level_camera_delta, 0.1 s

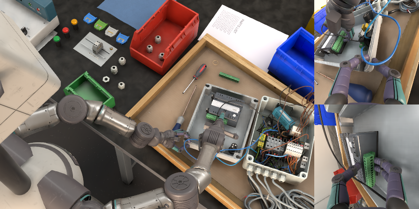R 228 1256 591, 30 64 71, -20 77 -61, 20, tips 0 -15 95, 8 16 96, -8 16 96. L 113 1255 512, 86 50 9, -16 42 -89, 10, tips 0 13 95, 8 -1 93, -8 -16 98. Camera 1334, 1 89 46, 100 -1 0

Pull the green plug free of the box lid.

R501500500499500500485t500512495i500488496m500488496 L500500500500500500490t500483492i500505497m500520492
